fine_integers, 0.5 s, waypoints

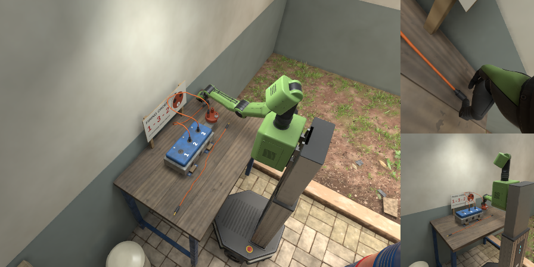R 641 -425 28, -19 -32 -93, 98 -13 -15, 16, tips 17 25 106, 17 69 107, 6 43 74, -10 40 66. Base. Camera 11 792 1389, 30 -55 -78, -87 -49 1
64139,-42525,2776,22146,19862,-5432,1625,1713,2496,10636,1709,6910,10722,615,4332,7389,-988,4040,6579,0,0,0

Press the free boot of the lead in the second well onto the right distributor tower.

64009,-42630,197,22220,19957,-5339,1663,1710,2495,10640,1781,6945,10728,616,4358,7318,-987,4040,6588,9,0,-2
